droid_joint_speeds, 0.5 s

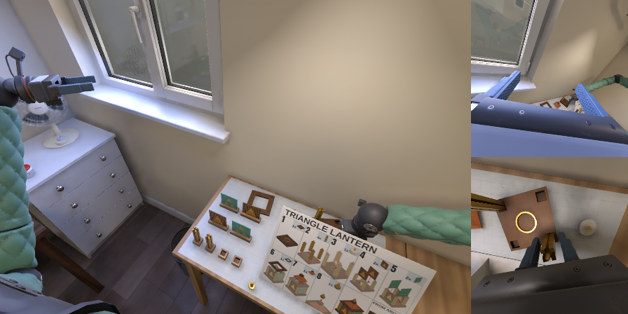R joints 81 48 -123 107 -125 48 64, 679 -258 64, 20 4 -98, 22 -98 0, 38. L joints 5 39 45 115 -72 79 -25, 585 608 608, 70 -71 -7, -69 -70 19, 110. Torso joints 902. Base. Camera 142 28 868, 70 23 -67, 31 -95 0

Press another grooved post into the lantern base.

[0.25, 0.11, 0.02, 0.28, 0.15, 0.19, -0.04, 0.66, 0.00, 0.00, 0.00, 0.00, 0.00, 0.00, 0.00, 0.00, 0.001, 0.000, 0.000, 0.000]
